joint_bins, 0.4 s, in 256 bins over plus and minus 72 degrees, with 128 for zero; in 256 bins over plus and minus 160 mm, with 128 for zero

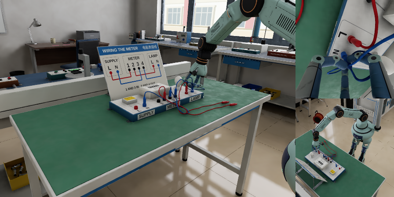R joints 29 50 70 15 42 -23, 582 -303 61, 22 0 -97, 94 -28 21, 5, tips 0 -3 118, 13 8 133, -12 7 134. Torso joints 272. Base. Camera 27 742 423, 61 -71 -35, -76 -65 2

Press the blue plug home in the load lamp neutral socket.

128 127 128 128 128 128 8 128 128 128 128 128 128 128 128 128 128 128 128 128
